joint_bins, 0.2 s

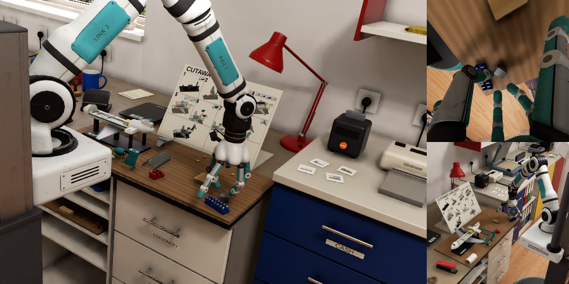R joints 26 33 112 0 36 48, 503 -213 65, 0 0 -100, 27 -96 0, 36, tips 0 -26 147, 111 -36 131, 15 22 147, -15 21 147, -112 -37 129. Torso joints 620. Base. Camera -449 -786 661, 77 51 -39, 60 -79 13

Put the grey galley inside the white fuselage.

128 135 127 128 121 128 58 128 128 128 128 128 128 128 128 128 128 128 128 128 128 128 128 128 128 128
